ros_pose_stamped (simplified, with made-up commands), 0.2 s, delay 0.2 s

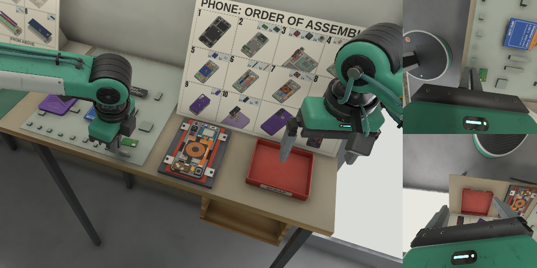R 420 -398 165, 0 0 -100, 0 100 0, 110. L 523 7 32, 4 15 -99, 95 -30 0, 6. Camera 97 -178 594, 64 -2 -77, 2 -100 5
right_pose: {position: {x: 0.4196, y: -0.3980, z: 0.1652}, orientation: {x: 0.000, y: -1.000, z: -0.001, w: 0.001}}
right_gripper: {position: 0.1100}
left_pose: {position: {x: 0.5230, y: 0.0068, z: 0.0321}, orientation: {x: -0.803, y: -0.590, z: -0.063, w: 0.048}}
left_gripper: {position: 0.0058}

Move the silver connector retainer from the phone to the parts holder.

right_pose: {position: {x: 0.4195, y: -0.3980, z: 0.1652}, orientation: {x: 0.000, y: -1.000, z: 0.000, w: 0.001}}
left_pose: {position: {x: 0.5243, y: 0.0060, z: 0.0201}, orientation: {x: -0.803, y: -0.590, z: -0.062, w: 0.047}}
left_gripper: {position: 0.0001}
